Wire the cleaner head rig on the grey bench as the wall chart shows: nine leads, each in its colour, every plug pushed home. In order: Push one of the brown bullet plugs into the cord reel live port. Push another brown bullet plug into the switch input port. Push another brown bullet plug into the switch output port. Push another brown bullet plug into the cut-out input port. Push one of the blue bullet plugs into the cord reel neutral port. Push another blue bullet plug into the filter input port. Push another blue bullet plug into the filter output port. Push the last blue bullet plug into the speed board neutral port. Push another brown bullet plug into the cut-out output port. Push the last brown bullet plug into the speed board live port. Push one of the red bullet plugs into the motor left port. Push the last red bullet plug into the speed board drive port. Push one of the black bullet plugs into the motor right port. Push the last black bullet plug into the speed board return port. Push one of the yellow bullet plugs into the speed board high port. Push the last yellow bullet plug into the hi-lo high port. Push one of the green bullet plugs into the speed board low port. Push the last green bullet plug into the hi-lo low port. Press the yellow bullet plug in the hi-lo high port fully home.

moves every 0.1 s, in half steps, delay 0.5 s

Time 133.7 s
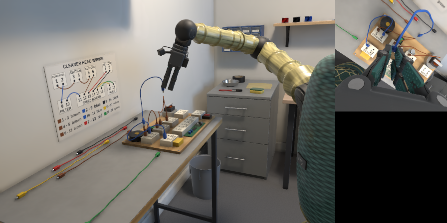C519 R495569527464593508516497599011e607536595

R500572490500506500500
R502556499500504500500
R502538503
R503516500
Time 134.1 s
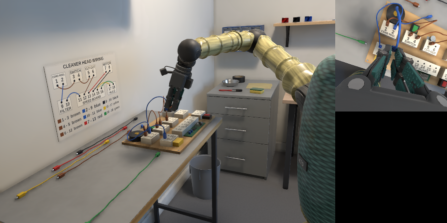C519 R497592518468593515541499591011e599533593

hold
R500498497
hold
hold
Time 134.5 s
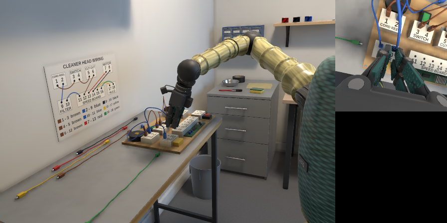C519 R497606517469593517545499589011e596537594

R500510500
R500522500
R499522498
R499514498
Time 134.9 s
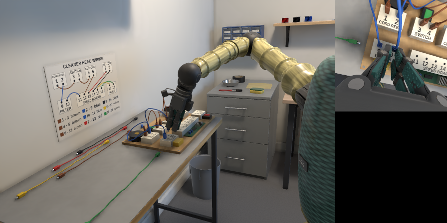C519 R497607517468593517545499589011e596537594

R500512500
R500518500
R500522500
R500524500
